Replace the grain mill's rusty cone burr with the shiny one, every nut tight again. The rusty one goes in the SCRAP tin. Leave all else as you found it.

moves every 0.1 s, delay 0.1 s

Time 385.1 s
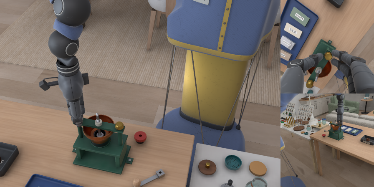C542 R450687429500600500466499594025t500475676i515523678m485523678e424548524

R502499502500451500500e511489497
R502499502499452499500
R502498502499453499500e503497499
R501499502500453500500e499502499
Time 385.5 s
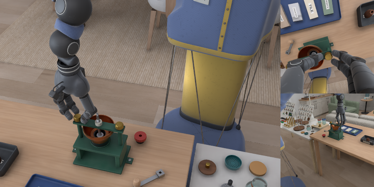C542 R450687430500600500408500540025t500475676i515523678m485523678e429542523

R501499501500455500500t500504500i500496500m500495500e496506499
R501500501500462500500e489512501
R501499502500472500500t500504500m500495500e483518502
R502500501500485500500t500504500i500496500m500500499e485518501
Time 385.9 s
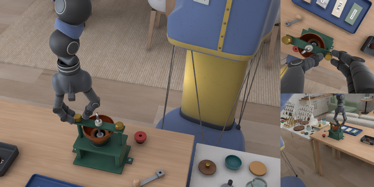C542 R450687430500600500402500479019t500478676i515520678m485520678e425546524

R502500500500498500500t500501500i500499500m500498499e487516500
R502499500500511500500t500505498i500496499m500495498e486518500
R502499500500524501500t500509496i500493497m500491497
R502499500500537501500t500510496m500490497
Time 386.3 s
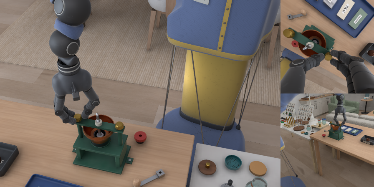C542 R450688430500600500401500483016t500480676i515519678m485519678e420552525

R502498499500545500500t500510496i500492497m500490497
R501498499500549500500t500509497
R501498499500550500500e491514499
R501498499500550500500
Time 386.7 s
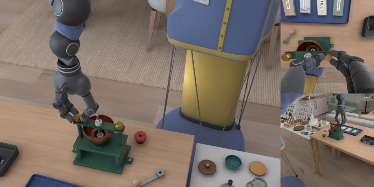C542 R450688430500600500408500540014t500482676i515518677m485518678e417557525

R501498499500550500500
R501499499500549500500e493514499
R501498499500549501500
R501498500500550501500
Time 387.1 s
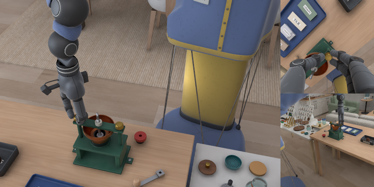C542 R450688429500600500460500592014t500482676i515518677m485518678e414562525

R500499500500550500500e492514500
R500498500500550500500
R501498500500549500500
R501498501500549500500e494512500
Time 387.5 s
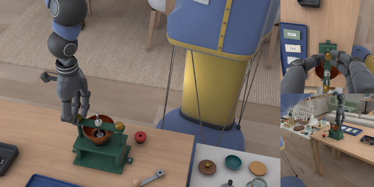C542 R449688429500600500533500594014t500482676i515518677m485518678e411567526

R501498501500550500500
R501498501500550500500e495511499
R501498501500548500500
R501498501500547500500
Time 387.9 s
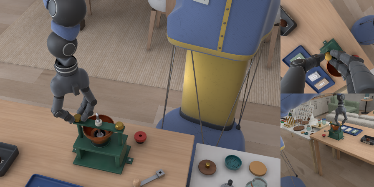C542 R448688430500600500592500539014t500482676i515518677m485518678e407573527

R502498501500548500500e496511499
R502498501501548500500
R502498501500547500500e497509499
R502498501500547500500
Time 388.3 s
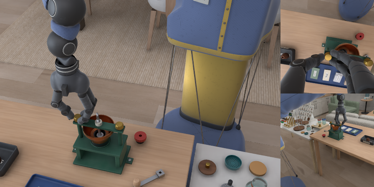C542 R449688431500600500597500477014t500481676i515518677m485517678e406576527

R502498501500548500500
R502498501500548500500e496510500
R503498501500547500500
R503498501500547500500e497509499
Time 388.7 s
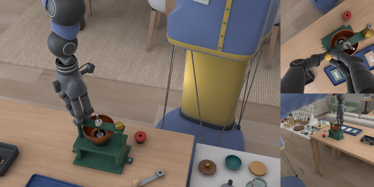C542 R449688431500600500558500419014t500481676i515518677m485517678e404579527

R503498500500548500500
R503498500500547500500t500508497i500495499m500493498e498508498
R503499500500545500500t500507497i500497499m500494498e499503500
R502499500500537501500t500508497i500497499m500493498e503492500
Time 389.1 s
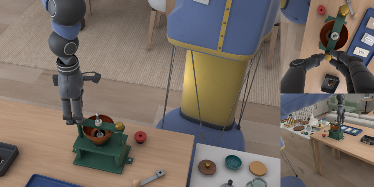C542 R449688431500600500492500400014t500481676i515516677m485518678e403582527

R502499500500527501500t500509496m500491497e506485500
R502499501500514500500t500510496i500496499m500490497
R501500501m500491497
Rt500508497i500497499
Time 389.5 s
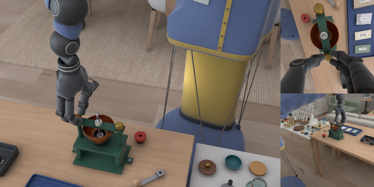C542 R450687431500600500452500412013t500482675i515516677m485518678e405578527

Rt500509497i500496499m500490496
R501499500
hold
R501499501i500497499
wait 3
R501499500
hold
Rt500508497m500492497
Rt500503499i500499500m500497499e500499500
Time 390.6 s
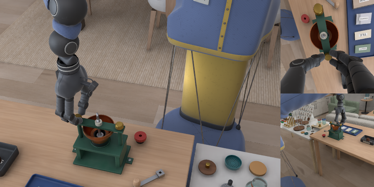C542 R450687431500600500453500412012t500481676i515515677m485518678e405578527

R501500501t500499500i500501500m500501500e502495500
R501500501500499500500t500498500i500502500m500502500e503492501
R501498501500498500500t500497500i500503500m500503500e504492500
R501498501500490501500t500497500i500503500m500503500e503493500
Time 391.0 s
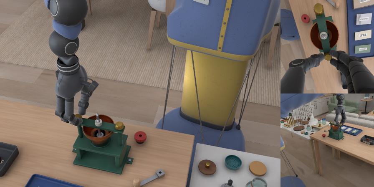C542 R450687431500600500454500411017t500479676i515517677m485520678e407574527

R501497501500480500500i500503500
R500498501500468500500t500499500
R500498501500458500500i500502500m500501500e503493501
R500498500500453500500t500499500i500502500m500501500
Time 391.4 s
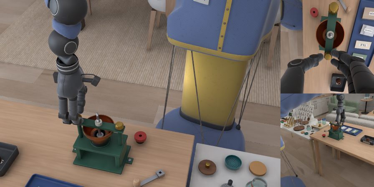C542 R449687431500600500497500400022t500477676i515520677m485522678e408571527

R500498500500452500500e504491500
R500499500500452500500i500502501
R500498500500454500500e500501499
R501498499499456500500t500499501
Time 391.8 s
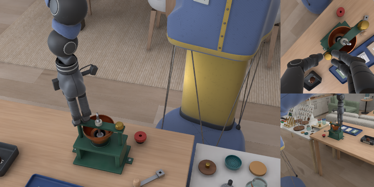C542 R449687431500600501557501418024t500476676i515522677m485523678e410568527

R500499499499455500500i500501500e503496499
R500498499500453500500
R501498499500451500500e506491497
R502499499500451500500
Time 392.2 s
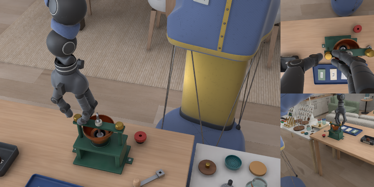C542 R448687430500600500598500482025t500475677i515523678m485523678e412565527

R502498500500451500500e507490497
R502498500500451500500
R502499500499451500500e507490498
R502499499499451500500
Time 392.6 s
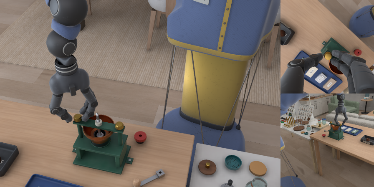C542 R449687430500600500589500545025t500475677i515523678m485523678e414561526

R502498499500451500500
R502498500500451500500e509490496
R502498500500451500500
R503498500499451500500e510488497
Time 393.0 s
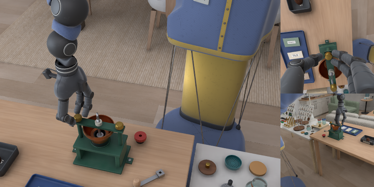C542 R449687429500600501527499596025t500475677i515523678m485523678e419554525

R503499501499451500500
R503498501500451500500
R503499501500451500500e511489496
R502499501500455500500t500506500i500496500m500495500e506494498
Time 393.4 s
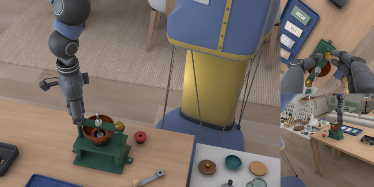C542 R450687429500600500464500593025t500475677i515523678m485523678e422550524

R502499502500464500500e493509501
R502500501500476500500t500506500i500496500m500495500e485518502
R501500501500488500500t500501500i500501500m500499500e487517501
R501500500500499500500t500504498i500497499m500497499e488516500
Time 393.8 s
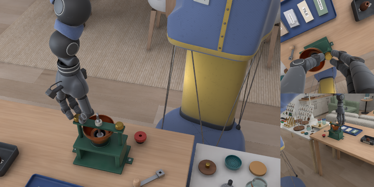C542 R450687430500600500424500566017t500480677i515521678m485519678e420552525

R502500500500508500500t500509496i500494498m500494498e486520500
R501499499500516500500t500512495i500491497m500491497e481528501
R500499500500523500500t500510496e480532501
R500499500500525500500
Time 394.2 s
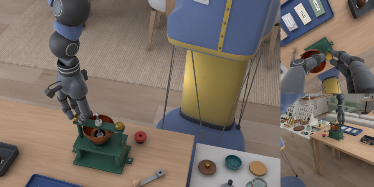C542 R450688430500600500440500580014t500483676i515519677m485519678e413562525

R501499500500521501500t500510497m500491497
R502499500500514501500m500490496
Ri500495499m500489496
R502499501500502500500
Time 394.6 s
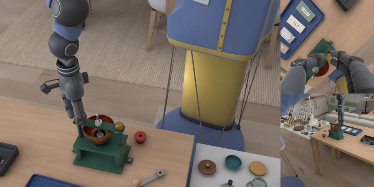C542 R450688429500600500459500591013t500483676i515517677m485520678e412565525

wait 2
Rt500505498i500497499m500493498
Rt500501500i500499500m500499500
Rt500499500i500501500m500501500
Rt500497500i500503500m500503500
Rt500496500i500504500m500503500
Ri500504500m500503500
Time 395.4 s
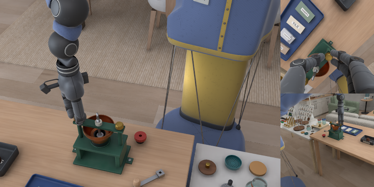C542 R450688429500600500459500591019t500480676i515520678m485523679e412565525

R502498501500499500500i500503500
R502496501t500496500i500504500m500502500
R501488501t500488500i500511500m500508499
R501479501i500509500
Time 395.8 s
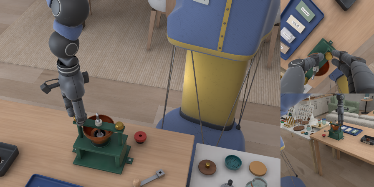C542 R450687429500600500458500591026t500477676i515524678m485525679e412565525

R502470501
R506467501500501500500m500503500
R513473503500503500500
R523483505501506500500
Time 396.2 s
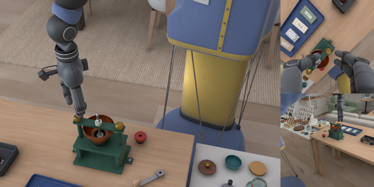C542 R452674430500600499460501592043t500466676i515532678m485532678e414559529

R535492509501510500500e507495493
R546496511500513500500e508496491
R552501513500514500500
R553505513500515500500
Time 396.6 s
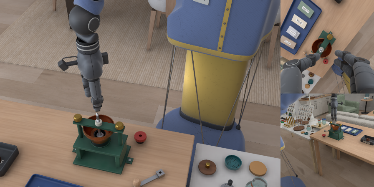C542 R470672434500600500477500597043t500466676i515532678m485532678e417556525

R551512513501515500500
R549519512501515499500e508509477
R544524511500514499500
R539526510500513499500
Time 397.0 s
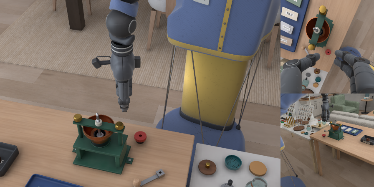C542 R488679439499600500497500600043t500466676i515532678m485532678e421558518

R527530507500509499500
R516534504500504499500
R507537503e499522484
R503538502
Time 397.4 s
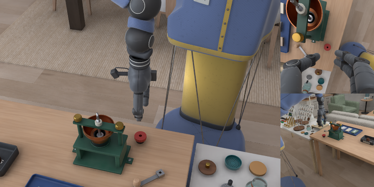C542 R498693441500600500508500600043t500466676i515532678m485532678e423565508

R502537501500500500500
R501535500
R501527500
R501518501499500500500
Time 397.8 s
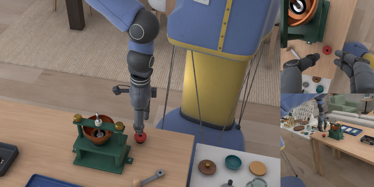C542 R498709441500600501508499600043t500466676i515532678m485532678e422575502

R501509501
hold
hold
hold
hold
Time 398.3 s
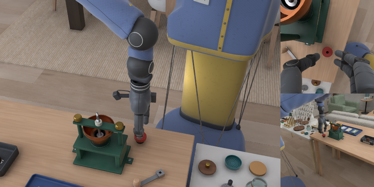C542 R498713441500600500508500600043t500466676i515532678m485532678e422579500

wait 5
R501506500e501504497
R501514499e500509495
R501519500e500514493
R501520501e498515494
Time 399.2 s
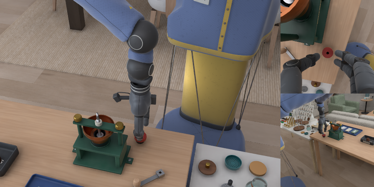C542 R498717441500600500508500600043t500466676i515532678m485532678e422582498

R501516501
R501511501
R501506500
hold
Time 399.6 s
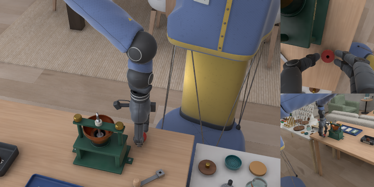C542 R498724441500600500508500600043t500466676i515532678m485532678e422586496

hold
Rt500504500i500497500m500496500
Rt500505500i500496500m500495500
Ri500496500
Rt500499500i500496500m500495500
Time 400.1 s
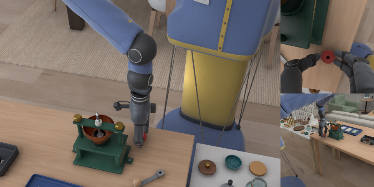C542 R498724441500600500508500600038t500469677i515530678m485529678e422586496

Rt500503499i500498499m500498499
Rt500509497i500495498m500494498
Rt500516495i500492497m500492497
Rt500515495i500491497m500491497
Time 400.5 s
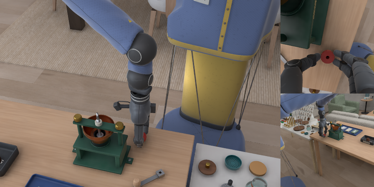C542 R498724441500600500508500600036t500470676i515529677m485528678e422586496

Rt500514496i500490498m500490497
hold
hold
R502488501i500489497
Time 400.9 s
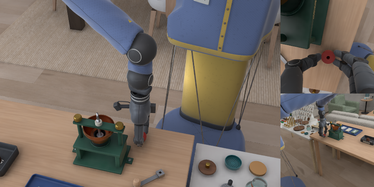C542 R498724441500600500508500600034t500472676i515529678m485528678e422586496

R502477501
R501466500
R501460501e500476514
R501456500e501473515
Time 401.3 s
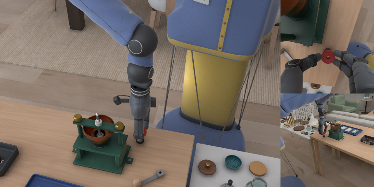C542 R498716441500600500508500600034t500472676i515529678m485528678e422581499

R502455500e502474515
R501456500e502476515
R500459500e502479514
R499467499501499500500e500484512
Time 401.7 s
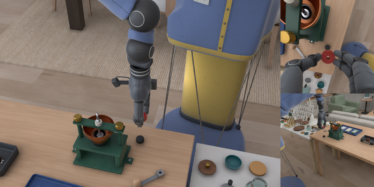C542 R498697441500600500508500600034t500472676i515529678m485528678e423568506

R497475498501496500500
R493481496500486500500
R490484495500474500500
R486485494500466500500e500489510
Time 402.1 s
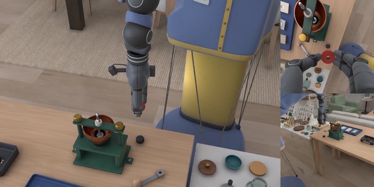C542 R496685440500600500493500600034t500472676i515529678m485528678e423561512

R483484492500462501500e501486511
R481483491500460500500e501488511
R481484491500458500500e500489511
R480484491499458500500e502489510
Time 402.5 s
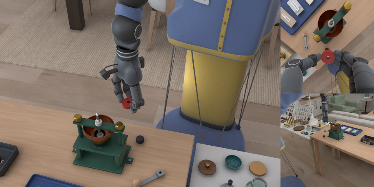C542 R489679437500600500446500584034t500472676i515529678m485528678e423556516

R480485491499459501500e502489510
R480485490500459501500e503490507
R480488490500459500500e503490506
R478491490500459500500e503491505
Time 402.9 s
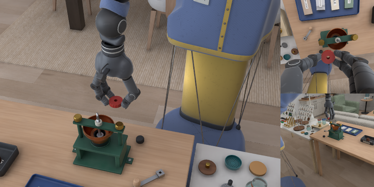C542 R479673432500600500407500537034t500472676i515529678m485528678e424551520

R478494491500460500500e503493504
R479495490500462500500
R484499492499470501500
R491504496499482501500
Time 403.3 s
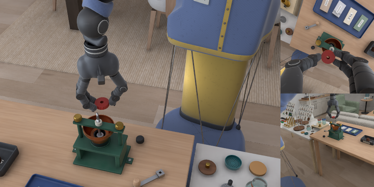C542 R468671427500600501404501473034t500472676i515529678m485528678e426547522

R496509499500492501500
R500511500
R502509500
R502504501499500500500
